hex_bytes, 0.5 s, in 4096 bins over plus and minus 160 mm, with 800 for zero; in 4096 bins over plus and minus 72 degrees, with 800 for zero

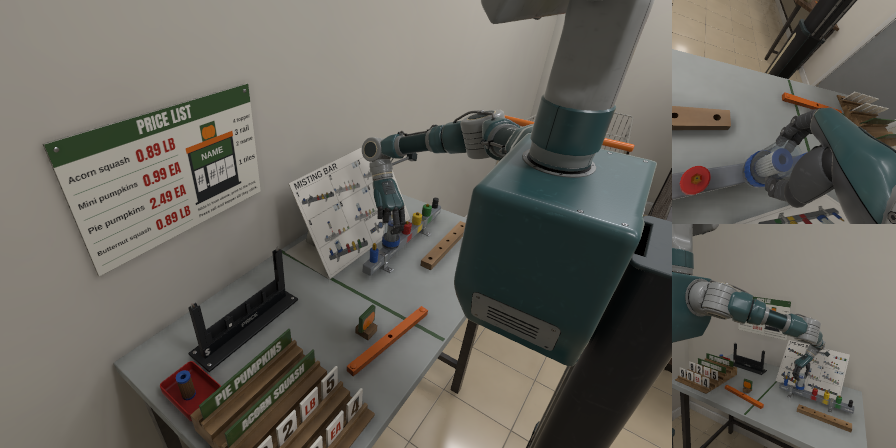R 166 705 1020, 2 100 1, 27 0 -96, 41, tips 15 17 124, 24 73 125, 7 73 125, -10 43 56, -22 42 51. Base. Camera 833, 0 57 82, 100 0 0

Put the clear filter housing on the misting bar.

80880C8157ED800E58BB9800800800800800800800800800800800800800800800800800800
